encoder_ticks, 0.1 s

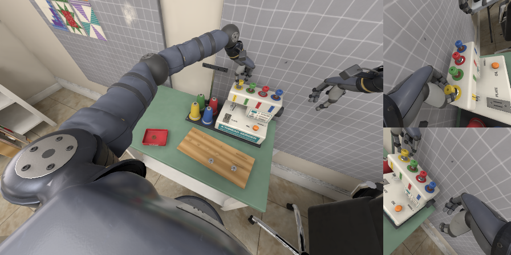R joints 90 40 -81 82 77 -65 19, 666 -180 287, -1 0 -100, 91 40 -1, 28, tips 15 25 125, 24 68 125, 6 68 125, -10 40 66, -21 39 60. L joints 84 24 -75 55 91 -62 -21, 715 120 244, 0 -1 -100, -67 74 0, 10, tips 21 -29 124, 15 -63 126, 7 -44 64, -10 -42 57, -22 -42 51. Torso joints 679. Base. Head 32 54. Camera 113 38 628, 50 30 -81, 52 -85 0
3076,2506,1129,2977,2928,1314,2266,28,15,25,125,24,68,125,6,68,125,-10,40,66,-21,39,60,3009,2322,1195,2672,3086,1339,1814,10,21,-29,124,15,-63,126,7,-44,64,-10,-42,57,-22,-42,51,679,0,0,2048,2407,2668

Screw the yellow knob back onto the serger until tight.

3076,2506,1130,2977,2929,1314,2266,28,15,24,125,24,68,125,6,68,125,-10,40,65,-21,39,60,3010,2321,1195,2673,3086,1337,1813,0,15,-44,120,18,-47,121,7,-44,64,-10,-43,56,-22,-42,50,679,0,0,2048,2405,2667
